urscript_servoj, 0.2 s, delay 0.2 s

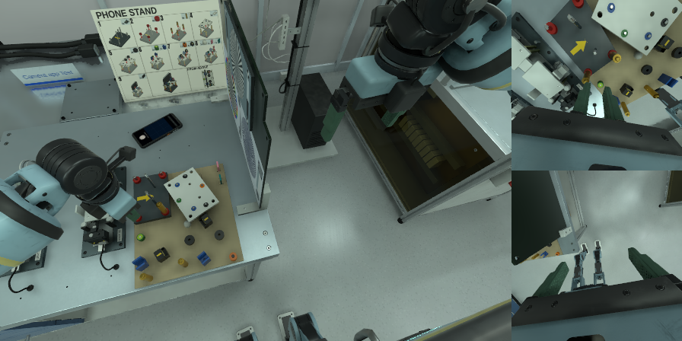R joints 108 39 -64 111 -75 115 -104, 393 -179 349, 0 0 -100, 0 -100 0, 110. L joints 92 54 -86 104 82 -87 -2, 459 286 112, 0 0 -100, -80 -60 0, 24. Torso joints 492. Base. Camera 195 80 655, 46 -18 -87, -30 -95 4
servoj([1.8886, 0.6759, -1.1194, 1.9370, -1.3143, 2.0100, -1.8087]) # right
rq_move(0) # right
servoj([1.6075, 0.9398, -1.4978, 1.8212, 1.4367, -1.5152, -0.0421]) # left
rq_move(200) # left
set_torso([0.492])
set_base([0.000, 0.000, 0.0000])

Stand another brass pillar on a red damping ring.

servoj([1.8848, 0.6758, -1.1217, 1.9354, -1.3169, 2.0083, -1.8112]) # right
servoj([1.5815, 0.9482, -1.5302, 2.1893, 1.3855, -1.5317, 0.3191]) # left
set_base([0.000, 0.000, 0.0001])
